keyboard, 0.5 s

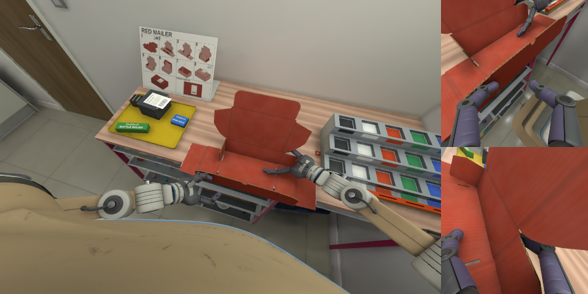R 242 603 362, -57 34 75, 64 -39 66, 70, tips 0 -92 134, 0 -6 130. L -25 590 209, 68 64 36, 46 0 -89, 53, tips 0 33 146, 0 -37 147. Base. Head 17 57. Camera 1530, 0 84 54, 100 0 0

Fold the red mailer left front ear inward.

R> a1 x15 L> d2 f1 w38 k2 j4 x2 index 0 3 -1
